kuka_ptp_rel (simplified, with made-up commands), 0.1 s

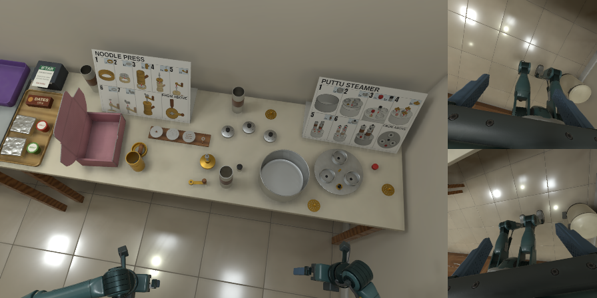R joints 47 89 -28 117 -66 96 -141, 338 -351 245, 2 33 -94, -12 -94 -33, 110. L joints 126 59 -98 132 -61 94 -107, 298 201 274, -1 -1 -100, 0 -100 1, 110. Torso joints 392. Base. Camera 298 -71 1395, 38 1 -93, 3 -100 0

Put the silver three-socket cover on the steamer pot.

R: PTP_REL {A1 4.70, A2 -2.25, A3 -5.10, A4 -0.59, A5 -0.53, A6 -0.19, A7 0.60}
L: PTP_REL {A1 -0.22, A2 0.03, A3 -0.17, A4 0.10, A5 -0.30, A6 -0.20, A7 -0.01}
SET_torso({t1 1.7})
